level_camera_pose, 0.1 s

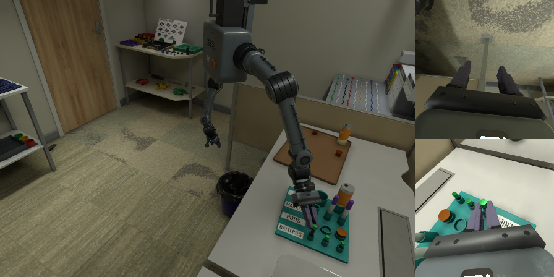R 435 778 602, 16 58 -80, -98 0 -19, 13. L 116 1141 1624, 32 87 39, -77 0 63, 60. Base. Camera 1581, 2 56 83, 100 -4 0
R609694401516558420402500481013 L529785656532587539423500563060 B500500500

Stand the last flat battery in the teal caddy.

R609695401516558420402500481009
